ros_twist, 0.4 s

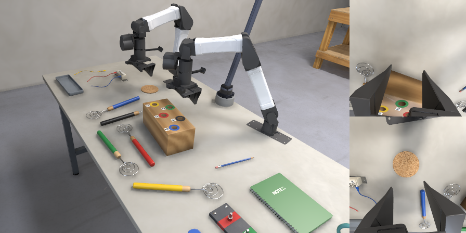R 249 -356 114, -1 -1 -100, -8 100 -1, 75. L 270 -11 107, 2 1 -100, 6 100 1, 75. Camera 1074 694 676, -60 -60 -53, -73 69 5

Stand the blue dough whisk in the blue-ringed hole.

right_twist: {linear: {x: 0.018, y: 0.002, z: -0.001}, angular: {x: 0.00, y: 0.01, z: -0.01}}
right_gripper: {position: 0.050}
left_twist: {linear: {x: 0.019, y: 0.015, z: 0.001}, angular: {x: -0.01, y: 0.00, z: -0.03}}
left_gripper: {position: 0.075}
